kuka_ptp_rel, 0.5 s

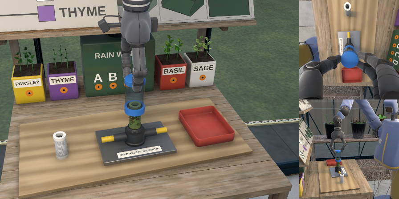R joints 148 2 -133 107 -35 45 -152, 659 106 224, 0 1 -100, 98 -21 0, 42, tips 0 -32 177, 15 31 178, -15 32 178. Torso joints 466. Camera -59 382 648, 77 -34 -54, -39 -92 3

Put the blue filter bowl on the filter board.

PTP_REL {A1 -1.28, A2 -5.06, A3 -1.18, A4 -12.89, A5 -1.57, A6 7.98, A7 -2.91}
GRIP(26.6)
